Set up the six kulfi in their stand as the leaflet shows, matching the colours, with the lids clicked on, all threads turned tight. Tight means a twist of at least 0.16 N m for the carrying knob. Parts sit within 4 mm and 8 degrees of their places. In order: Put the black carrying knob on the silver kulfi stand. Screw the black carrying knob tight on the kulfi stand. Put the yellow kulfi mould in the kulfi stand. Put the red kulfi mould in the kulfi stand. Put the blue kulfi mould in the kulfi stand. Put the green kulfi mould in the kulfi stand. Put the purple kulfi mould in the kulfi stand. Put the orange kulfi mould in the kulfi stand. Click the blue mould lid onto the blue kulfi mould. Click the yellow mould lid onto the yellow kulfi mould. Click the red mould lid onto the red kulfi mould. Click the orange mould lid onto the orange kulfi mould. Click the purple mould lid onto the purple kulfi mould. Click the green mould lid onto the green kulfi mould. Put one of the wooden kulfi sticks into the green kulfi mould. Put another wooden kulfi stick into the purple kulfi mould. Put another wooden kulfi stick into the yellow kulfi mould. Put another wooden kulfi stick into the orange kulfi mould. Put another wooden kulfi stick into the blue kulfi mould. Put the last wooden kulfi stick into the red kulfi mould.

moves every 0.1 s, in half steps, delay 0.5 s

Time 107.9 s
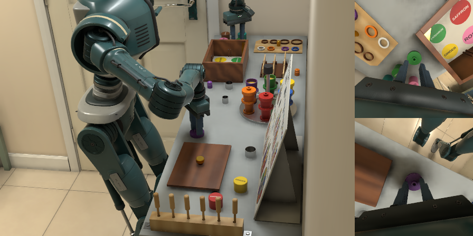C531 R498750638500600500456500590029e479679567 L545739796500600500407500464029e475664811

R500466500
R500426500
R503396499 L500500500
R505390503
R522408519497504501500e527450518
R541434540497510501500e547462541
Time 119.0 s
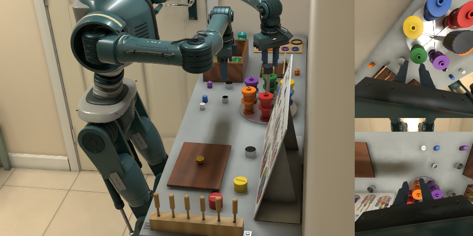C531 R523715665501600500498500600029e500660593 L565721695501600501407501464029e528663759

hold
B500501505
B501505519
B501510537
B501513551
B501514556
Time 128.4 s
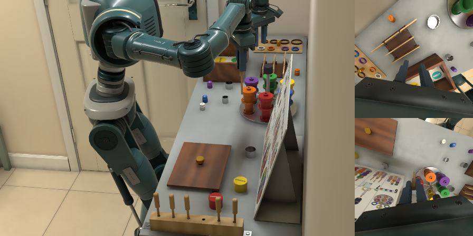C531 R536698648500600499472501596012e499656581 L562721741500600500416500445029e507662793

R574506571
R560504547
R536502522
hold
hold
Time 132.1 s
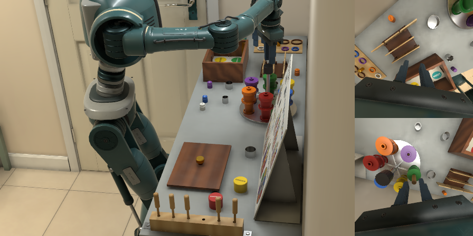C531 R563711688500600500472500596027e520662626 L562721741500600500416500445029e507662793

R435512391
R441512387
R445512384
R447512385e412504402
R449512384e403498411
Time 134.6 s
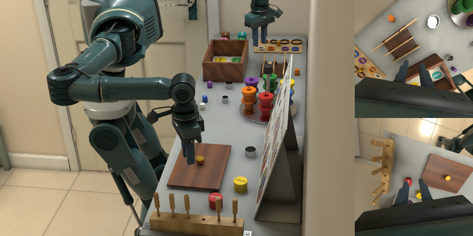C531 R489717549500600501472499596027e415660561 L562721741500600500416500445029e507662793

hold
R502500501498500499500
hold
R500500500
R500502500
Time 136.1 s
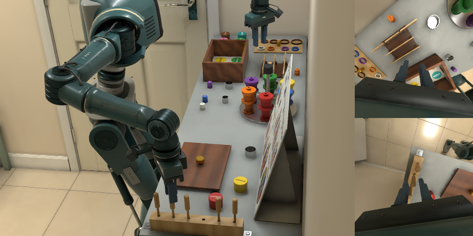C531 R478727525500600500472500596027e413660562 L562721741500600500416500445029e507662793

hold
hold
hold
hold
hold
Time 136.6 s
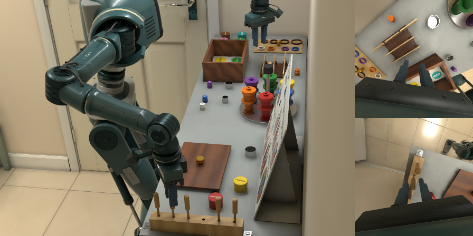C531 R478729525500600500472500596027e413660562 L562721741500600500416500445029e507662793

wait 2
R501464498e497504501
R501426498e491502505
R501398498e494498504
R503392504e499494502
R518410527
R536438553
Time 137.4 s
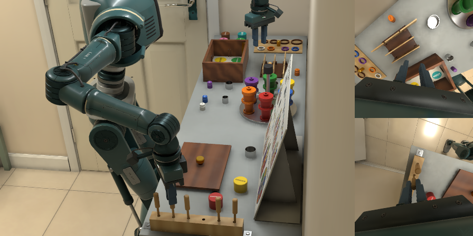C531 R478729525500600500472500596012e414660562 L562721741500600500416500445029e507662793

R555466580499498502500
R565484596
R569494605502498501500e545508484
R570496607
R573496606503498499500
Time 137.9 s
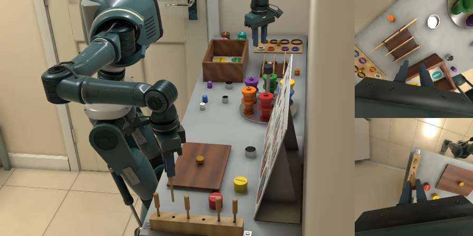C531 R479706527501600500472500596012e413659562 L562721741500600500416500445029e507662793

R571496606
R571498606
R570498607500498500500
R568498606500496500500
R569496605
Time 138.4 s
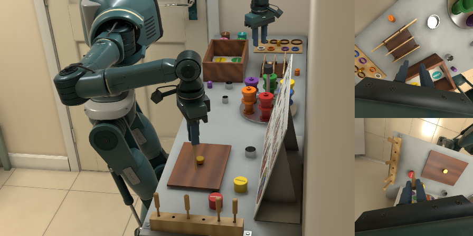C531 R496700552500600499471500596012e423660559 L562721741500600500416500445029e507662793

R572496604503498499500
R571498606503498499500e613502524
R569498605e612498534
R567496606501498498500e610498544
R560496609e606500551
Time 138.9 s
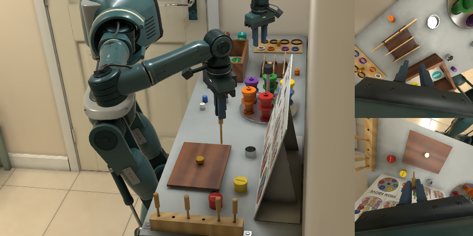C531 R516699580499600499469501595012e446660556 L562721741500600500416500445029e507662793

R553496615500496500500e600498560
R543496618e592494567 Le502498501
R532496622
R520496625501498498500
R511496625
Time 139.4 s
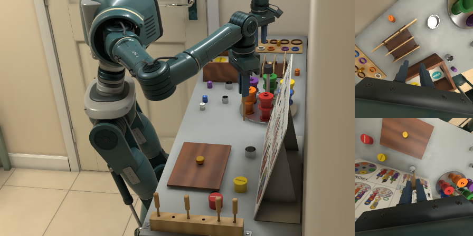C531 R535698608500600500467500595012e476661563 L562721741500600500416500445029e507661793

R502496625
R494496626502498501500
R493498625
R492502618
R492512594
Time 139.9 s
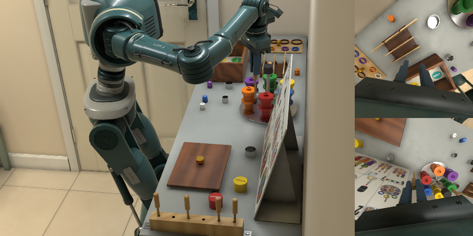C531 R545697640500600500465500594012e501660582 L562721741500600500416500445029e507661793

R495520564501498498500
R498516532
hold
hold
hold
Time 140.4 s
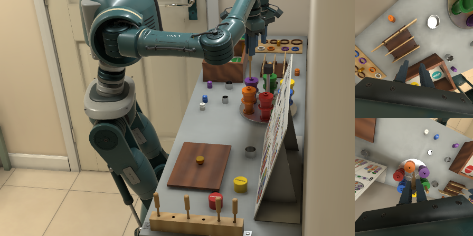C531 R545697673499600500464500593012e516659606 L562721741500600500416500445029e507661793

hold
hold
R510506503
R518512504
R516514503498500499500
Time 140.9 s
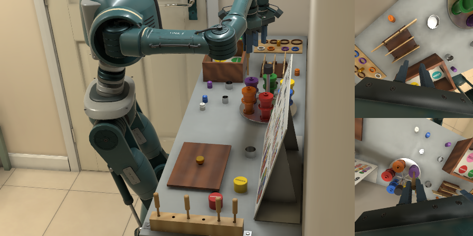C531 R544700682500600500463500593012e518660613 L562721741500600500416500445029e507661793

R510512503
R504516502
R499526502
R500544500
R500558500
R500564500
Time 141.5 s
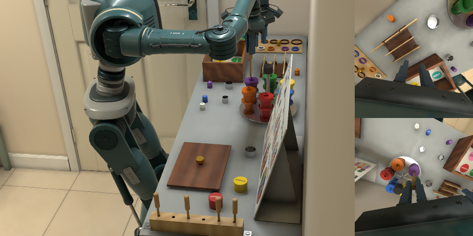C531 R547702682500600500464500593012e518661614 L562721741500600500416500445029e507661793

R498558499
R498542499
R500526500
R500512500
hold
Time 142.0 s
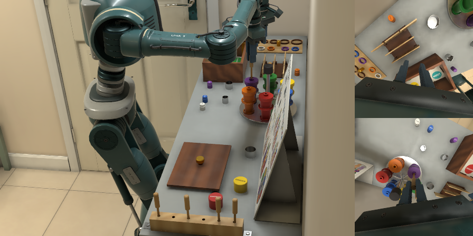C531 R547711683500600499464501593012e518665614 L562721741500600500416500445029e507661793

hold
hold
R500504500499500502515
hold
hold
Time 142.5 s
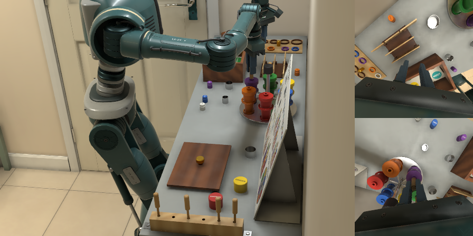C531 R547720683501600500464501593012e518670614 L562721741500600500416500445029e507661793

hold
hold
R500500500
hold
hold
R500468500
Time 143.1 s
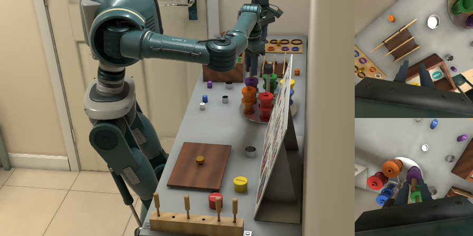C531 R547721683500600499464501593027e518670614 L562721741500600500416500445029e507661793

R498440495
R492438467
R481456433
R474474403
R468490387
R465500383
R466502381
R466502381
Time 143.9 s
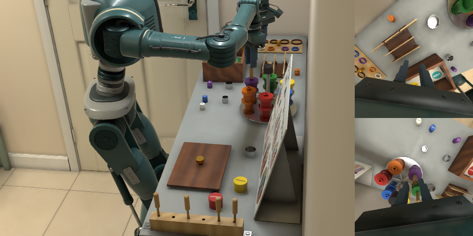C531 R546712680500600499463501593027e517666611 L562721742500600500416500445029e507661793

R466502381e415496410
R466502381e409490418
R466502381
R466502381
R468502382500500500500
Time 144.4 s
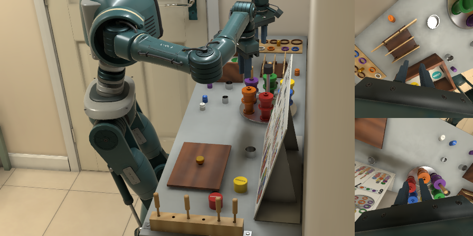C531 R538708651501600499464501593027e504665585 L562721741500600500416500445029e507661793

R469502381
R468502382
R469502381
R472502380
R474502379
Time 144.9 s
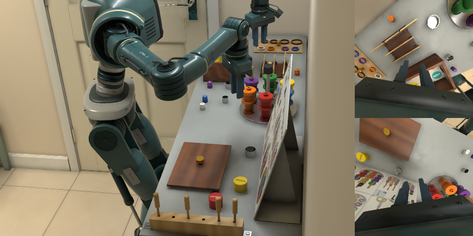C531 R529709620500600500464500593027e478664564 L562721741500600500416500445029e507662793

R480502377
R486502378
R490502378
R496502376
R501502374
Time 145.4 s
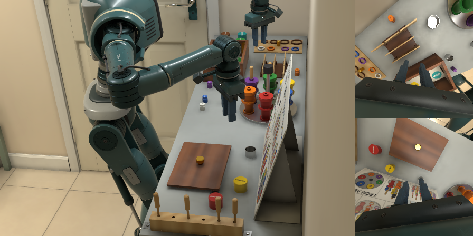C531 R520710588500600500464500593027e452662556 L562721741500600500416500445029e507662793

R505504376
R509506376
R510516378496500500500
R510528387
R508538419
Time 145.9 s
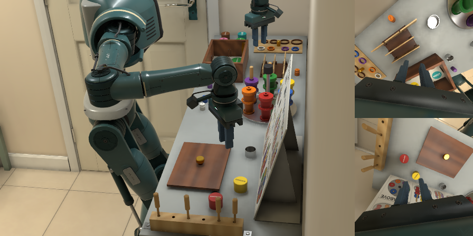C531 R516710555500600501464499593027e441660556 L562721741500600500416500445029e507662793

R507542454e528504502
R505530480e513500502
Re504498500
hold
hold
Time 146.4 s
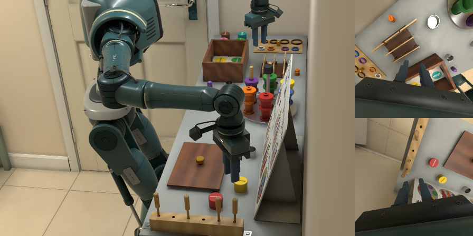C531 R517714523500600501464499593027e450662556 L562721741500600500416500445029e507662793

R498512504
R499526506
R500536504
R499538502
R500532500
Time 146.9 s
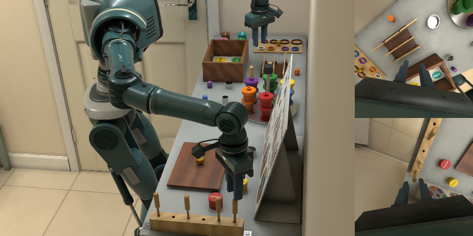C531 R518719517500600500464500593027e454663557 L562721741500600500416500445029e507661793

R499522502
R499512502
R500504500
hold
R500498500500500500473
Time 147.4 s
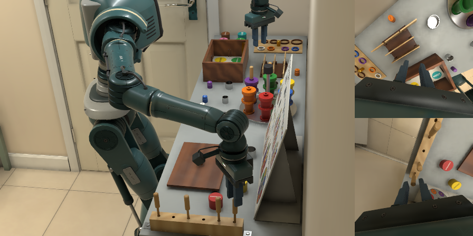C531 R518726517500600500464500593027e454664557 L562721741500600500416500445029e507661793

R500500500
hold
hold
hold
hold
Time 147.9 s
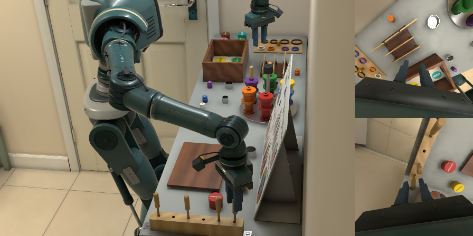C531 R517729518500600500464500593027e454664557 L562721741500600500416500445029e507661793

R501464498
R503424499
R503394499
R502390505
R508414533500496500500
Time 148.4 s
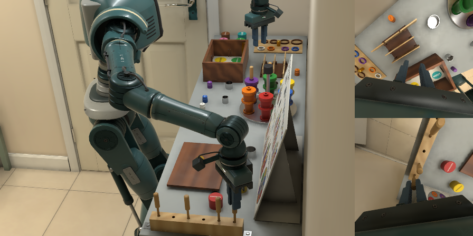C531 R517729518500600500464500593012e454664557 L562721741500600500416500445029e507661793

R517444566500492500500
R524470598502488501500
R529486619502484501500
R532496627502482501500
R531500628502480501500
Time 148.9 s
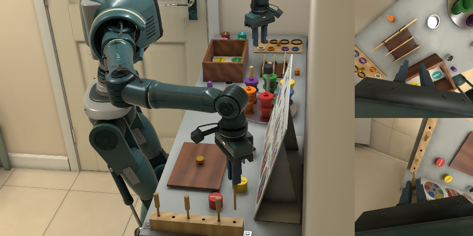C531 R518707519500600500464500593012e453662557 L562721741500600500416500445029e507661793

R531502628504478502500
R530500630504476502500
R531500628502476501500
R532500627503476499500
R532500627503474499500
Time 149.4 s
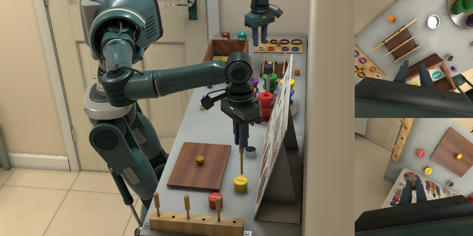C531 R525701546500600499451501587012e451661556 L562721741500600500416500445029e507661793

R530500626502474501500
R530500626500474500500
R532500627500474500500e579480534
R536500624502474501500e582474542
R539496621503474499500
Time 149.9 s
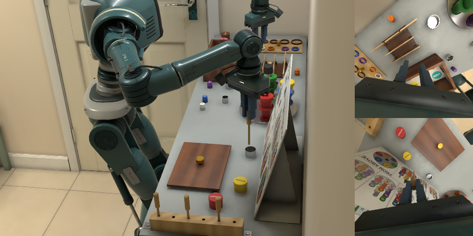C531 R535701583500600500432500573012e466664559 L562721741500600500416500445029e507661793

R544500621502474501500
R551498620501476498500
R555500616501476498500
R561500614501478498500
R566500612501480498500
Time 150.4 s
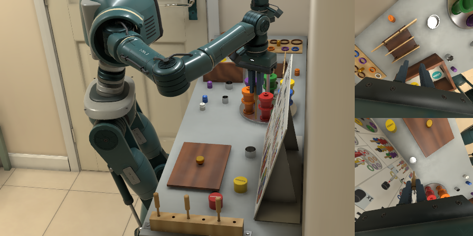C531 R543701613500600500418500557012e483662567 L562721741500600500416500445029e507661793

R569498609501480498500
R571498606499482497500
R571498601499486497500
R560500582501490498500
R545500559501494498500
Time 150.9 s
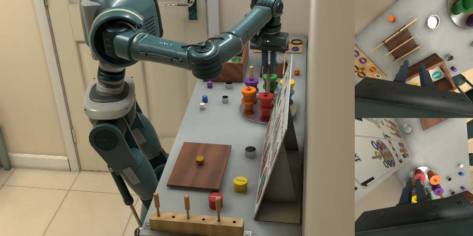C531 R558700645499600500407499537012e506662588 L562721741500600500416500445029e507661793

R525498530
hold
hold
hold
hold
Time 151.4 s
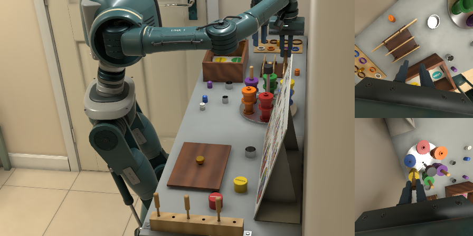C531 R575700670499600500403499524012e519659619 L562721742500600500416500445029e507661793

hold
R500504509501500498500
R499508515
R499512515501500498500
R500512509
R500518504
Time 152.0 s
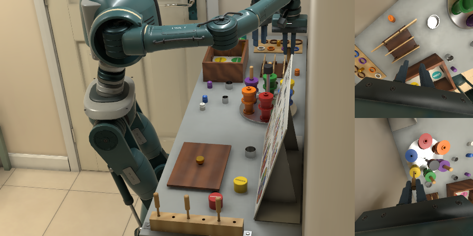C531 R577700673500600500403500524012e520658625 L562721741500600500416500445029e507661793

R499526502
R498544499
R498558499502500501500
R500564500
R500558500
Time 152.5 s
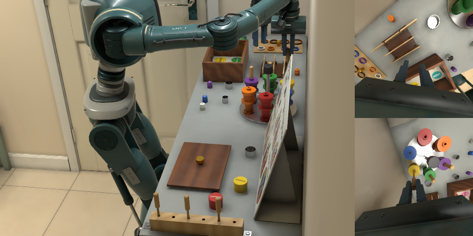C531 R577702675501600501403501524012e520659626 L562721741500600500416500445029e507661793

R500542500
R500526500
R500514500
hold
hold
